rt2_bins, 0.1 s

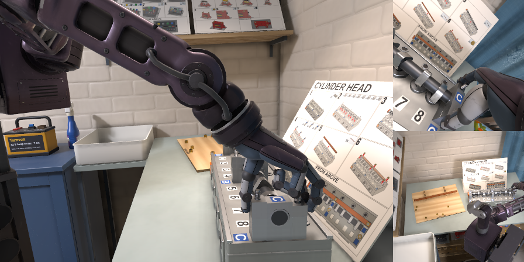R 108 -678 119, 3 0 -100, 65 -76 2, 72, tips 13 -2 104, 20 84 106, 6 82 106, -9 36 47, -18 35 42. Base. Camera -203 -811 294, 74 64 -21, 65 -76 -5

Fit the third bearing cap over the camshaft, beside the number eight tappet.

0 128 128 128 128 128 128 4 128 125 127 128 128 128 128 131 128 128 128 128 128 128 128 128 128 128
